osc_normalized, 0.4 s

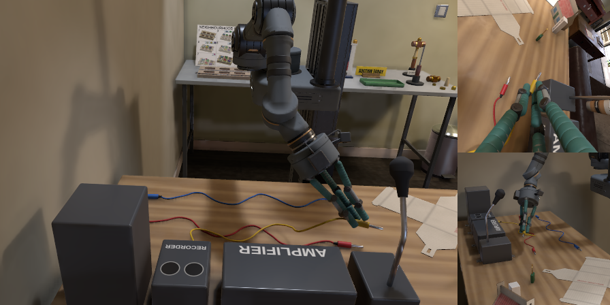R -64 614 116, -62 33 -71, -63 33 70, 16. Base. Camera 234 1310 588, -1 -91 -43, -100 -1 5

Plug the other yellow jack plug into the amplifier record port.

[0.404, -0.092, 0.149, -0.001, -0.005, -0.450, 1.00, 0.000, 0.000, 0.000]
